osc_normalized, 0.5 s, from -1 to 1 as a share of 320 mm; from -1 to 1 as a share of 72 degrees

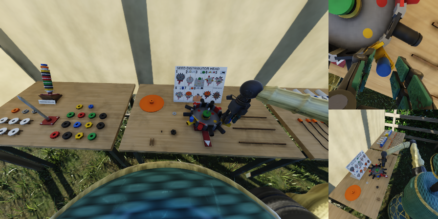R 517 -439 941, 0 0 -100, 7 -100 0, 40. Base. Head -4 48. Camera 129 -6 1492, 67 -4 -74, -6 -100 0

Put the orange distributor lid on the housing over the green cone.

[0.039, 0.054, 0.159, 0.000, 0.000, 0.000, 0.29, 0.000, 0.000, 0.000, 0.000, 0.000]
